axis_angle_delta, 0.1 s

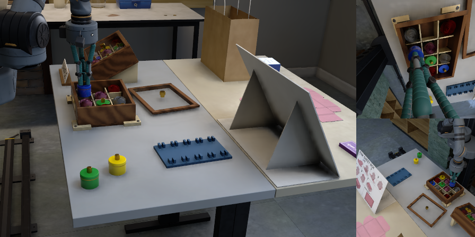R 360 227 905, 0 1 -100, 84 55 0, 11. Base. Camera 231 -1197 1435, 28 86 -42, 96 -29 5

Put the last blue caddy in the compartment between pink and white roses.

position: 0.0 0.0 -1.9; rotation: 0.91 -0.40 -0.13 0.2; gripper: 0.0
base: 0.0 0.0 0.0
